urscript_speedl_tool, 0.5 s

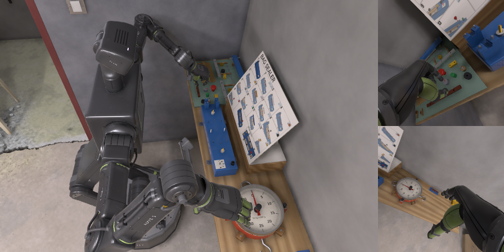R 96 666 258, 0 100 0, 100 0 5, 96, tips 15 -12 123, 21 106 124, 4 106 125, -13 107 122, -28 104 102. L 90 1007 1080, -4 99 17, -99 -1 -16, 12, tips 15 -28 125, 15 -66 126, 6 -43 74, -9 -40 66, -21 -39 59. Base. Camera 1095, 2 79 62, 100 -3 0

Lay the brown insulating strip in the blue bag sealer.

speedl(in_tool([0.001, -0.001, 0.000, 0.00, 0.00, 0.00]), a=5) # right
rq_move(0) # right
set_thumb([0.000, 0.000, 0.000]) # right
set_index([0.000, 0.000, 0.000]) # right
set_middle([0.000, 0.000, 0.000]) # right
set_ring([0.000, 0.000, 0.000]) # right
set_little([0.000, 0.000, 0.000]) # right
speedl(in_tool([-0.116, 0.010, 0.120, 0.00, -0.16, -0.02]), a=5) # left
rq_move(224) # left
set_thumb([0.000, 0.000, 0.000]) # left
set_index([0.000, 0.000, 0.000]) # left
set_middle([0.000, 0.000, 0.000]) # left
set_ring([0.000, 0.000, 0.000]) # left
set_little([0.000, 0.000, 0.000]) # left
set_base([0.000, 0.000, 0.000])
